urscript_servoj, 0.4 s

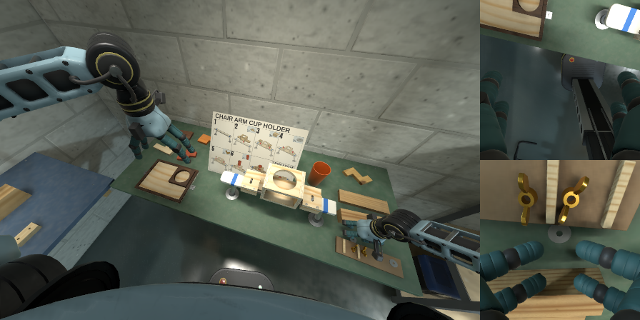R joints 56 85 -104 106 -119 40 136, 339 -427 19, 14 -2 -99, 17 99 0, 26, tips 19 -21 109, 19 21 109, -19 21 109, -19 -21 109. L joints 123 65 -107 122 -71 94 -34, 388 238 373, 0 0 -100, 0 -100 0, 112, tips 19 66 131, 19 -66 131, -19 -66 131, -19 66 131. Torso joints 863. Base. Camera 128 7 697, 62 7 -78, 11 -99 0
servoj([0.9805, 1.4776, -1.8148, 1.8540, -2.0764, 0.6946, 2.3766]) # right
rq_move(196) # right
set_thumb([0.019, -0.021, 0.109]) # right
set_index([0.019, 0.021, 0.109]) # right
set_middle([-0.019, 0.021, 0.109]) # right
set_ring([-0.019, -0.021, 0.109]) # right
servoj([2.1531, 1.1334, -1.8670, 2.1256, -1.2429, 1.6453, -0.6015]) # left
rq_move(0) # left
set_thumb([0.019, 0.066, 0.131]) # left
set_index([0.019, -0.066, 0.131]) # left
set_middle([-0.019, -0.066, 0.131]) # left
set_ring([-0.019, 0.066, 0.131]) # left
set_torso([0.863])
set_base([0.000, 0.000, 0.0000])

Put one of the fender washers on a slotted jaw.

servoj([1.0490, 1.4189, -1.9322, 1.7928, -2.0887, 0.6438, 2.4076]) # right
rq_move(197) # right
set_thumb([0.019, -0.020, 0.109]) # right
set_middle([-0.019, 0.022, 0.109]) # right
set_ring([-0.019, -0.022, 0.109]) # right
